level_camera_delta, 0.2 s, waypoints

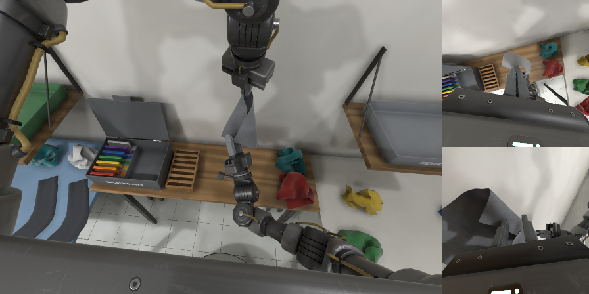R 38 527 420, -26 -61 75, -61 -50 -61, 28. L 69 337 431, 9 94 34, 84 11 -53, 2. Base. Head 6 54. Camera 778, 0 81 58, 100 0 0

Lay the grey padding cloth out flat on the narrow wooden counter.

R500499500500500500472 L500500500500500500498 B500500500
